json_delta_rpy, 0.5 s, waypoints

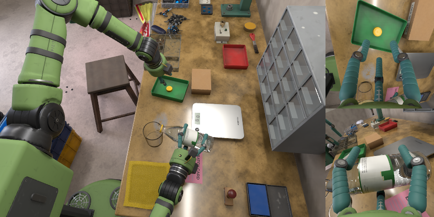R 464 345 809, 30 95 -5, 92 -28 27, 80. L 329 594 828, 19 28 -94, 79 53 32, 46. Camera 414 13 1507, -10 52 -85, 99 10 -5

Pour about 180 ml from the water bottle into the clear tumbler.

{"right": {"position": {"x": -0.6, "y": 0.1, "z": 19.0}, "rotation": {"roll": -1.4, "pitch": -10.6, "yaw": 0.1}, "grip": 0.75}, "left": {"position": {"x": -0.4, "y": -0.2, "z": 0.4}}}
